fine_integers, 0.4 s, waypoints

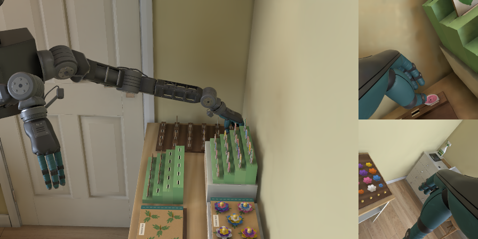R 611 69 463, 0 0 -100, 100 0 0, 96, tips 15 -12 123, 21 106 124, 4 106 125, -13 107 122. L 248 929 88, 6 10 -99, -52 -85 -12, 16, tips 15 -31 124, 24 -62 125, 6 -62 125, -10 -40 66. Base. Camera 1518 -62 1151, -74 41 -53, 48 88 1
61106,6916,46327,-22210,-22211,-1,9600,1494,-1202,12307,2111,10564,12424,395,10632,12533,-1255,10667,12163,24836,92897,8815,-29142,8209,-455,1573,1520,-3131,12414,2360,-6196,12544,604,-6212,12540,-990,-4034,6583,0,0,0

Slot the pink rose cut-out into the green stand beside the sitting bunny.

61109,6885,46301,-22213,-22212,1,9600,1492,-1200,12307,2112,10562,12425,393,10631,12533,-1256,10666,12164,24943,92862,5100,-29146,8206,-463,600,1521,-3631,12414,2360,-5696,12544,604,-5712,12540,-988,-4033,6592,6,19,3
